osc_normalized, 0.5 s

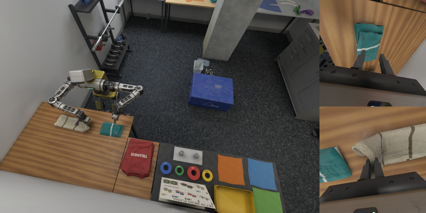R 429 3 931, 10 -7 -99, 1 -100 7, 11. L 370 333 1000, 37 -19 -91, 91 -9 40, 40. Base. Camera 859 855 2361, -48 -6 -87, -17 98 2

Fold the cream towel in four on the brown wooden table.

[-0.003, -0.203, 0.190, 0.000, 0.000, 0.000, 0.90, 0.000, 0.000, 0.000, 0.000, 0.000, 0.000, 0.28, 0.000, 0.000, 0.000]
